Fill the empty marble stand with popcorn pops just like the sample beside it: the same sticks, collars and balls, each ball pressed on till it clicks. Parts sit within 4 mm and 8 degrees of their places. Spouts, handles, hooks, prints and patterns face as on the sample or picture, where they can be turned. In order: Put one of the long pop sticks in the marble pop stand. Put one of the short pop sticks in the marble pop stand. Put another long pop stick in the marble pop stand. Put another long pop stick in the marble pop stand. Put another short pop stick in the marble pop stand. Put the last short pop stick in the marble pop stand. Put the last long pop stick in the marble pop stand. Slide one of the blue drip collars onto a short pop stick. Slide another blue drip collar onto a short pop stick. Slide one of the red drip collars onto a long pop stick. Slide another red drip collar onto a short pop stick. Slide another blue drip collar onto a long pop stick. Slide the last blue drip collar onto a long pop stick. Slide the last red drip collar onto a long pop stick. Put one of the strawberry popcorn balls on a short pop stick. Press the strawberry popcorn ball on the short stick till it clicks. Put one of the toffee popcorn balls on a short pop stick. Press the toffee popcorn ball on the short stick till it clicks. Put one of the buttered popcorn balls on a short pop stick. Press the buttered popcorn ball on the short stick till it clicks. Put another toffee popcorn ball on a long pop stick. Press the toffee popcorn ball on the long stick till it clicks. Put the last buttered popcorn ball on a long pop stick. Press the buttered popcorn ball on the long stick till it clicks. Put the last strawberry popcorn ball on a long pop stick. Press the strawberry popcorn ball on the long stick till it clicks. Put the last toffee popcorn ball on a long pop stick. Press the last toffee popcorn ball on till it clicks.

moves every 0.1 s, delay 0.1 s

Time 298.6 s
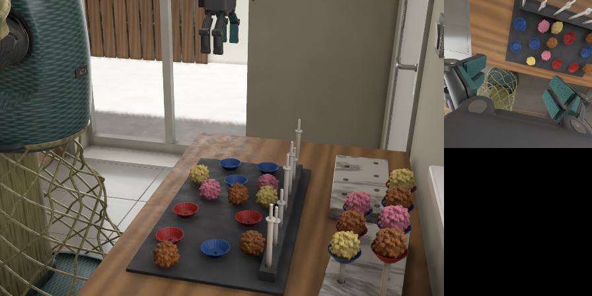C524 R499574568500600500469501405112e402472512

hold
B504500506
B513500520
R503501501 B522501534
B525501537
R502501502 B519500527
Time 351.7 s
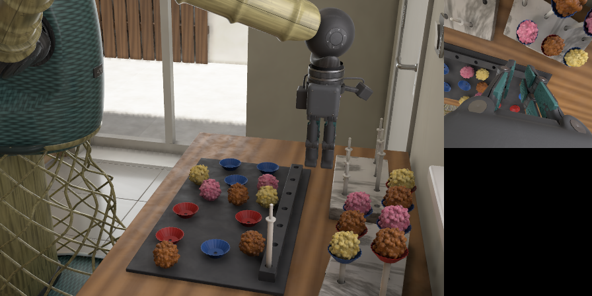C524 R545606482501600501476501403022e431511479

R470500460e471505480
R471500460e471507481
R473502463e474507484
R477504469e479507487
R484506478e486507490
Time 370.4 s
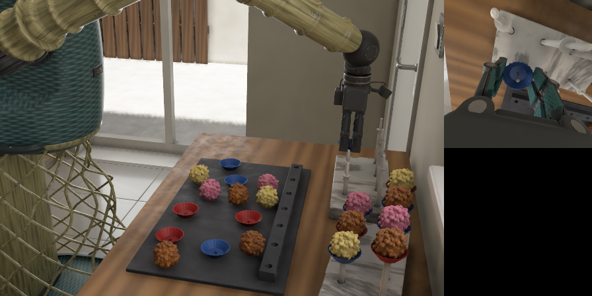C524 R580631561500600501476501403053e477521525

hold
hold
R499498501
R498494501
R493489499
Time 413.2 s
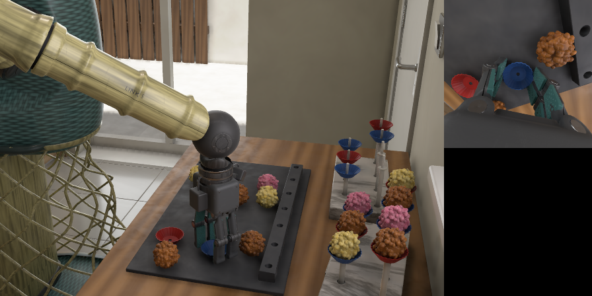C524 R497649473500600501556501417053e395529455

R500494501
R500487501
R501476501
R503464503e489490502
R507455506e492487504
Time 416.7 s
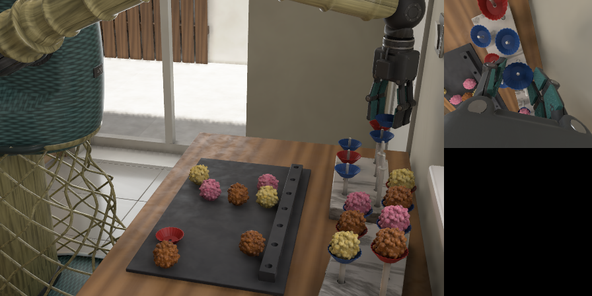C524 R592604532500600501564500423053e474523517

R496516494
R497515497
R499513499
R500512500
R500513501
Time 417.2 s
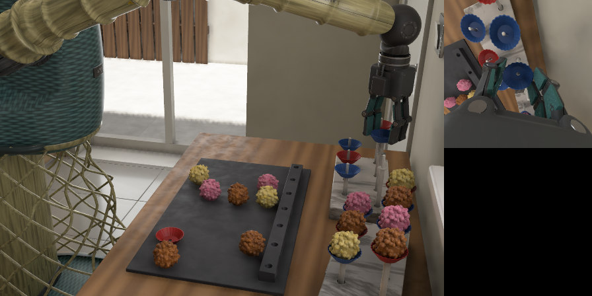C524 R590612529500600501564501423053e474525514

R500514501e501508496
R500513500
R499509500
R499505501
R500502501
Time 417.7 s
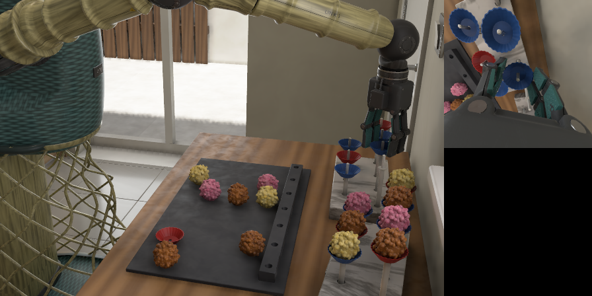C524 R590619529500600501564501423053e475529513

hold
hold
R500501500500500500510
R500501500500500500509
hold
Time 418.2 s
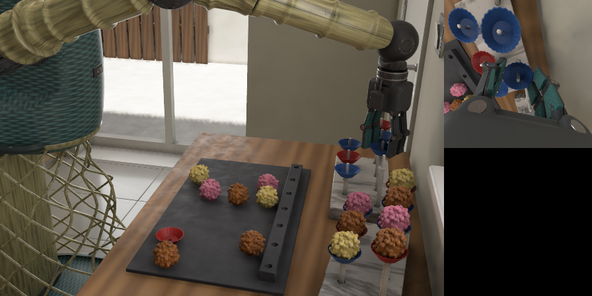C524 R590619529500600501564500423056e475529513

hold
R499496501
R498490500
R491485497
R479482493
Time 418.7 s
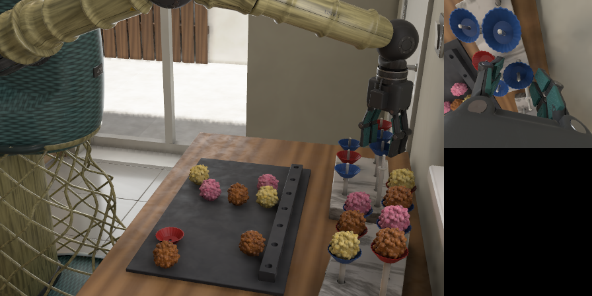C524 R590618529500600501564500423063e475528513

R466485488
R456492483e464477467
R450501481e461482464
R449508480e461485466
R449510481500499501503e462488468
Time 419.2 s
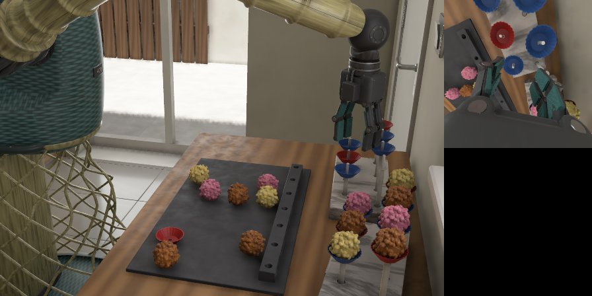C524 R571613522501600501564500423062e458516499

R449511482
R450512482
R450512481
R449512481e459498472
R449511481e458501472
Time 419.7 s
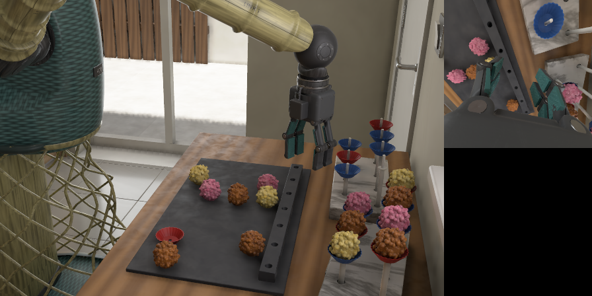C524 R543619511501600500565500424065e437510483

R450511481e458502474
R450511481
R450512481
R450512481
R450511481e453511477
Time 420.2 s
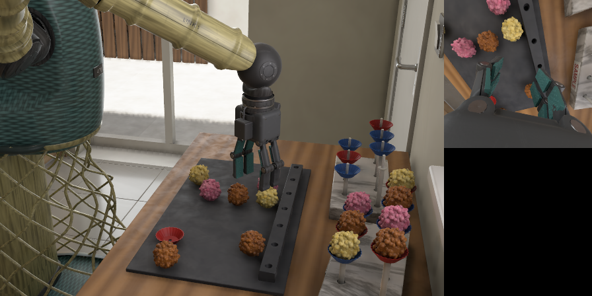C524 R515626501501600501565500424066e413511469

R450511481
R450512480
R450512480e447518481
R453513482e449523482
R459515484e456521486
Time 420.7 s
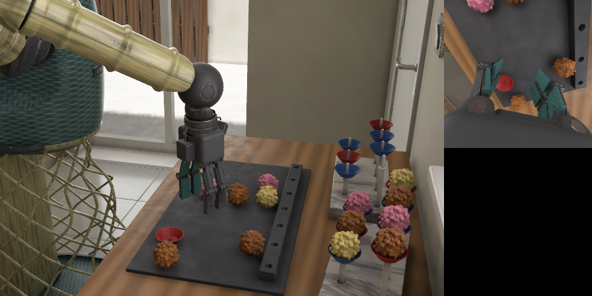C524 R487633490501600501565500424066e385519457

R470515488e470515492
R484512494e486508496
R493508497e496503498
hold
R499500500500500500500
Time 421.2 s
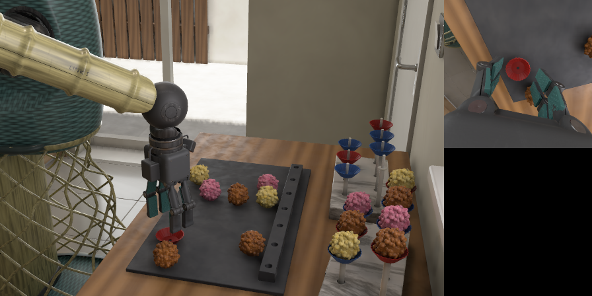C524 R473640485501600501565500424066e371527452

hold
hold
R501505500
R501511500
R501515500
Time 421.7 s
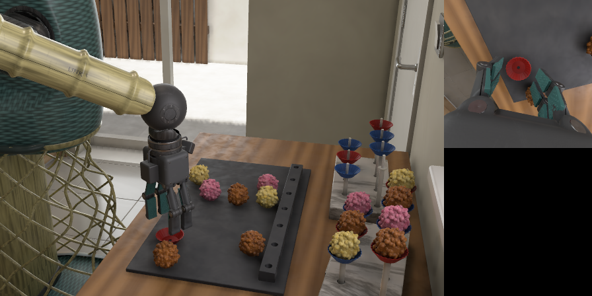C524 R473641485501600501565500424065e371528452

R500516499
R500513500
R500509501
R500505501e501505498
R500502500
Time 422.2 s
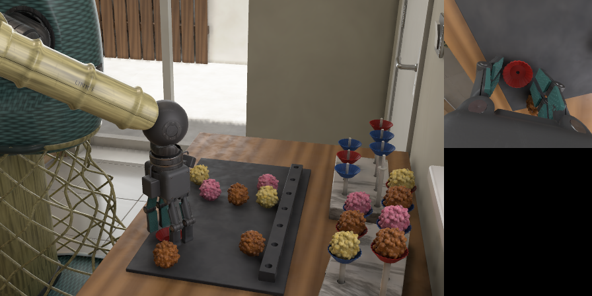C524 R473649484500600501565500424066e375529452

hold
hold
R500499501500501500485
hold
hold
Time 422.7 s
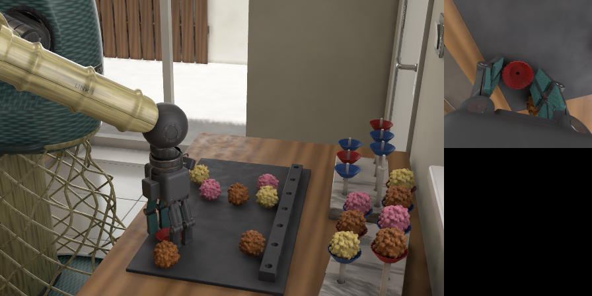C524 R473649484501600501564500423065e375530451

hold
hold
R500500501500500500495
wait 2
R501494501
R503488501
R513481504
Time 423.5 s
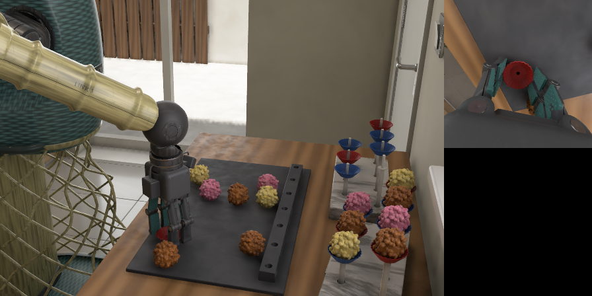C524 R474648484501600501564501423054e374530452

R524476507e520484508
R536476510e532482511
R544478512e541482513
R548479514e545482515
R549481514e545484517
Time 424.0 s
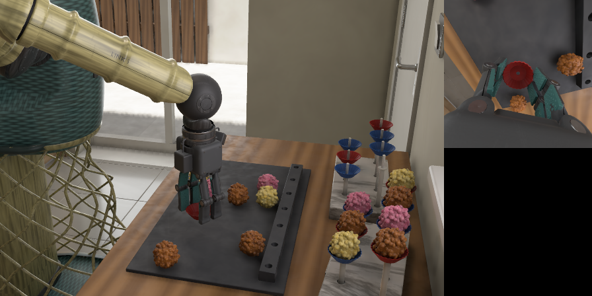C524 R491635489500600501564501423054e388521457

R549482513e543487518
R549481513e541490518
R549481513e540491519
R548481513e539493520
R548481513e538495521
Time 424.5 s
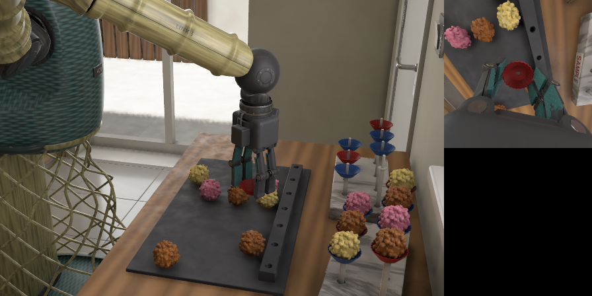C524 R518625496500600501564501423054e412514467

R549481512e538497522
R549482512e538499522
R548482513e537500523
R548482513e536501524
R548481513e536503525
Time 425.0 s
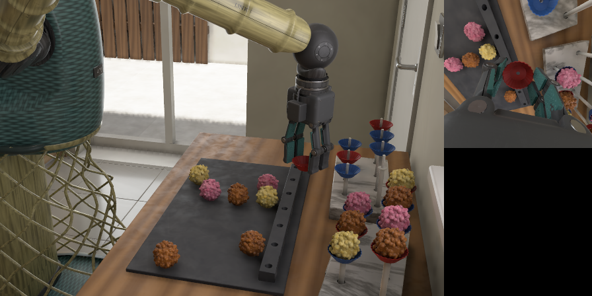C524 R546615503500600501564501423054e434512480

R549481513e536505526
R549482513e537508528
R549483513e537510530
R547483513e537512531
R543487511e534513530
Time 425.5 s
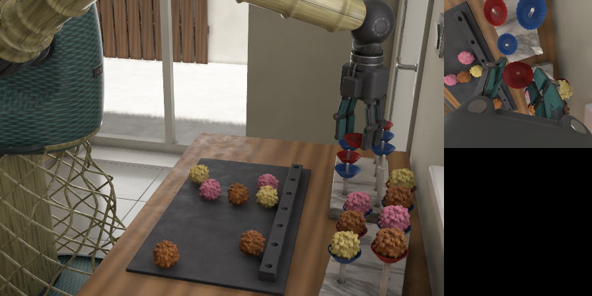C524 R573605510500600502564501423054e455516495

R537492510e530515526
R525499506
R513504503
R504503501
hold
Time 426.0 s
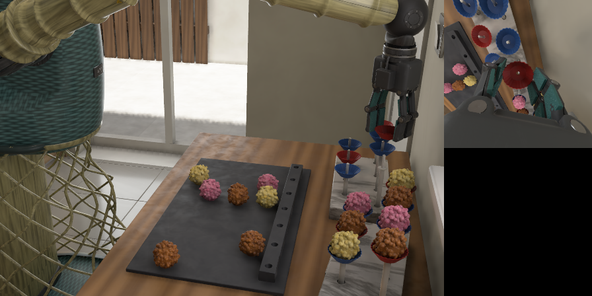C524 R587603514500600501564501423054e469523507

hold
hold
R498505496
R496511493
R495514492
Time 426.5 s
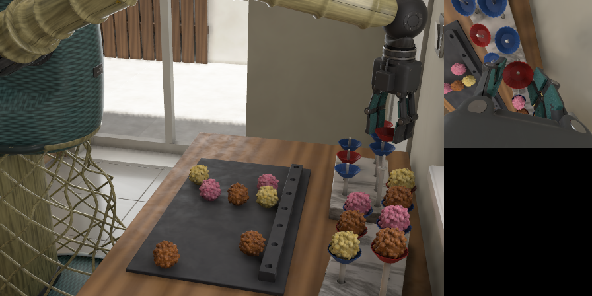C524 R587605513501600501564500423054e469523507

R496515493
R498514497
R499513500
R499513500
R500514500
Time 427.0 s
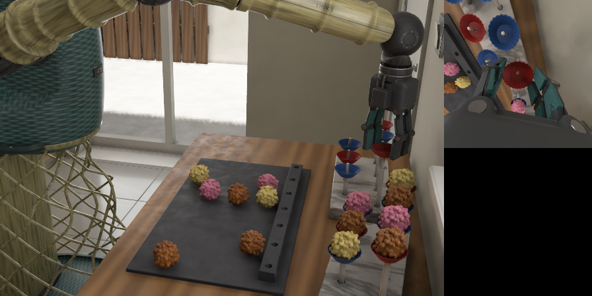C524 R585613511501600501564500423054e468526504

R500514500
R500513500
R500509501
R500505501
Re500503498
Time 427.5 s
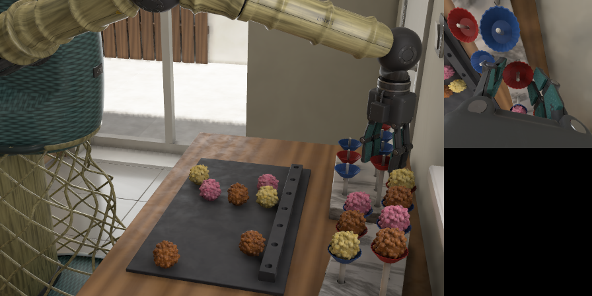C524 R586619510501600501564500423054e469529504

hold
hold
R500500500
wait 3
R500500501500500500510
R500500501500500500508
hold
hold
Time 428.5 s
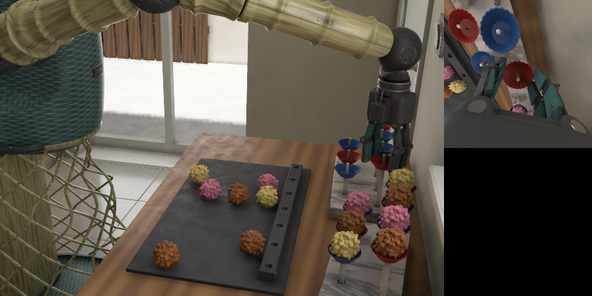C524 R586619511501600501564500423054e469529504

hold
hold
hold
R499496500
R498491500
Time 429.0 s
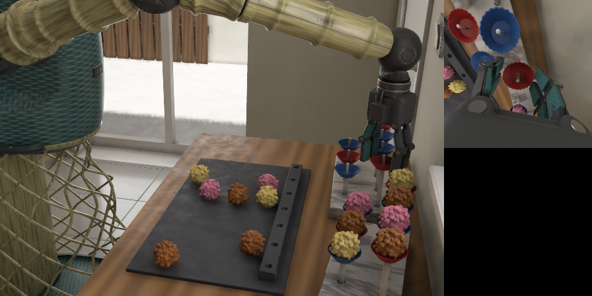C524 R586619511501600501564500423062e470529504

R492483503500499500500
R485478508499498500500
R472480514499494500500
R461489519500489500497e471476481
R456499520501487500500e470481478
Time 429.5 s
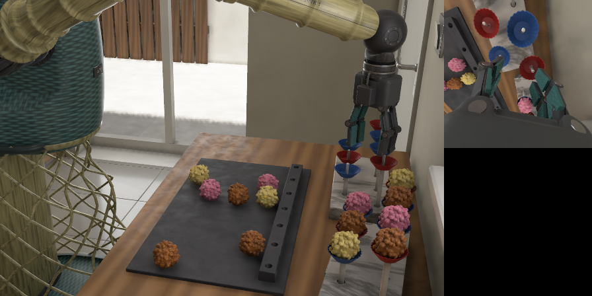C524 R576611515501600500569499428062e463520501

R454507520501485501500e472485480
R454511522500484501500e474489481
R455513522500485501500e476492482
R455515521501485501500e478495484
R456518521501485501500e480497485
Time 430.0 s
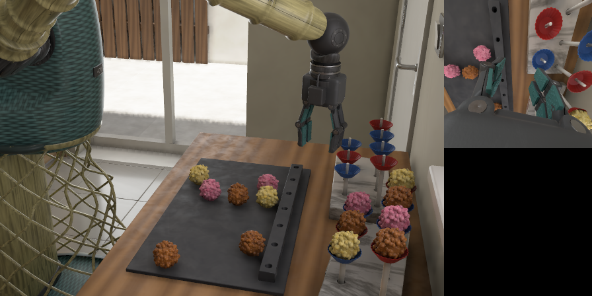C524 R551616526501600500587499450059e447512490

R457521520500486501500e483499487
R459523519500487501500e487500489
R466526516501491501500e493504491
R476527512501496500500e499505495
R486523506e502506498
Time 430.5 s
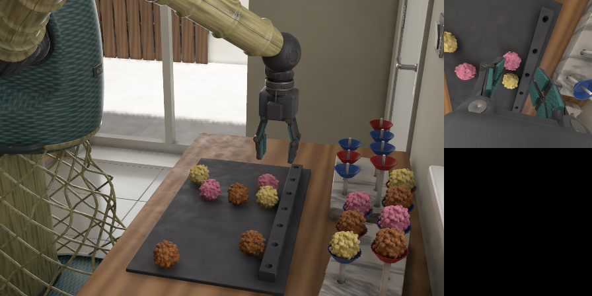C524 R530628536501600501595499470059e439511484

R494516503500499501500e504506499
R498507502
R500502501
hold
hold
R499506500
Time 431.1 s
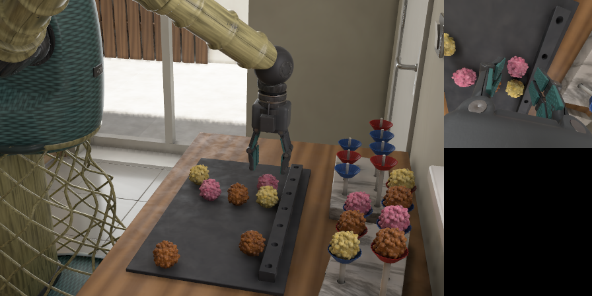C524 R528635537500600501596500471059e440513483

R499513501
R499518501
R499520500
R499518500
R499512500
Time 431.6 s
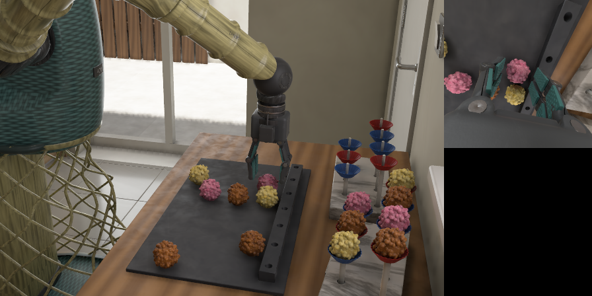C524 R527642537500600501596500471059e443516484

R500506501
R500503501
Re499503497
hold
hold
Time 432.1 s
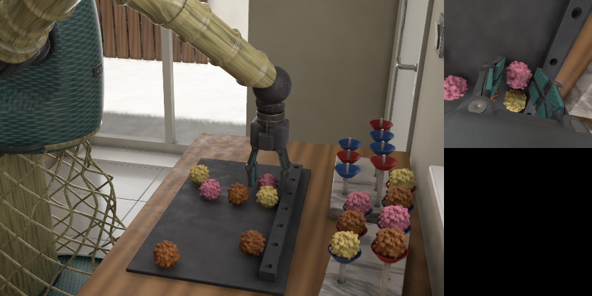C524 R527646537500600501596500471059e445518484

R500500500500500500487
hold
hold
hold
hold
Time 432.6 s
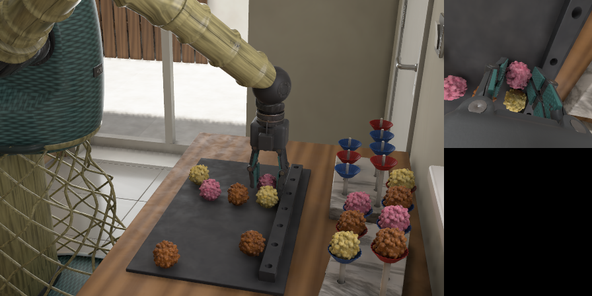C524 R527646537501600501596500471049e445518484

R500500501500500500497
hold
hold
R500494501
R502487501500501500500
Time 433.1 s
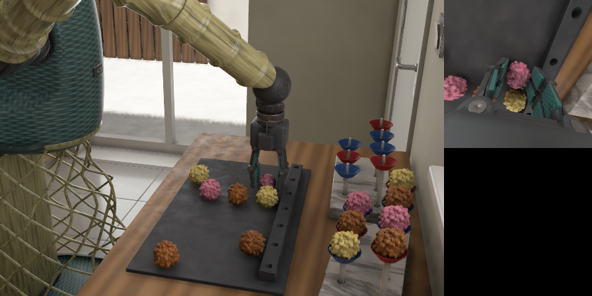C524 R527646537501600501596500471047e445518484

R510478505500503500500
R518472509500506500500
R523474510500511500500e508491514
R524479511500516500500e511493516
R523483510500518500500e513493518
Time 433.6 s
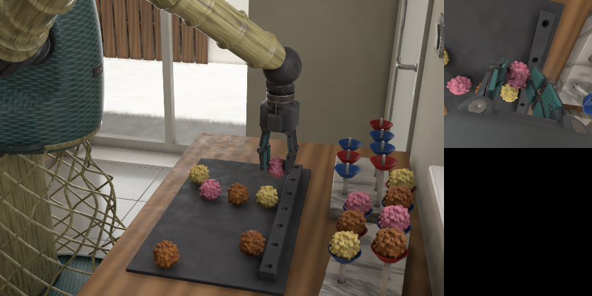C524 R534634540501600501592500462047e445513488

R522485510500518500500e513492518
R521487510500519500500e513493518
R521488510500519500500e513494519
R521489509500518500500e513495519
R521489509500518500500e513495519
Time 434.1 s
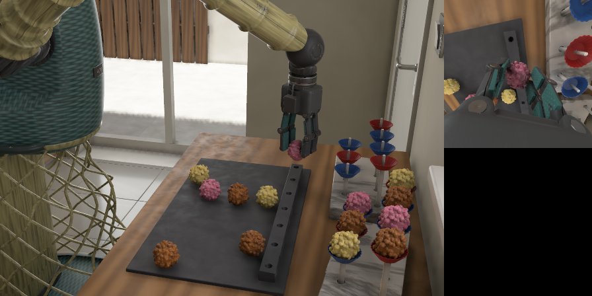C524 R546626545500600501573500432047e453509498

R521489510500519500500e513495519
R521489510500519500500e512496519
R521488510500518500500e512496520
R521488509500518500500e511497520
R521488510499519499500e512497520
